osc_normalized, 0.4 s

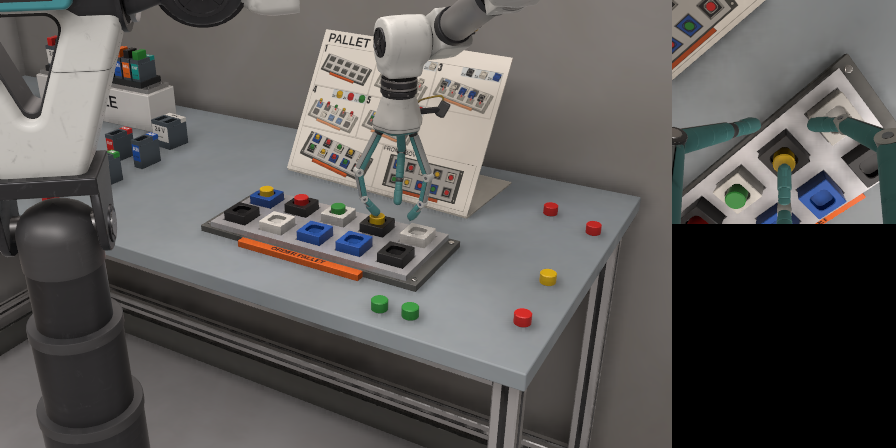R 330 -484 57, 0 2 -100, -95 31 1, 56, tips 0 -35 199, 30 18 200, -29 17 198. Base. Camera -938 -256 675, 89 -9 -45, -11 -99 -2

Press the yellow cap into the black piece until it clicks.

[-0.011, -0.162, 0.095, 0.000, 0.000, 0.000, 0.32, 0.000, 0.000, 0.000, 0.000, 0.000, 0.000, -0.007, -0.001, 0.004, 0.000, 0.000, 0.000]
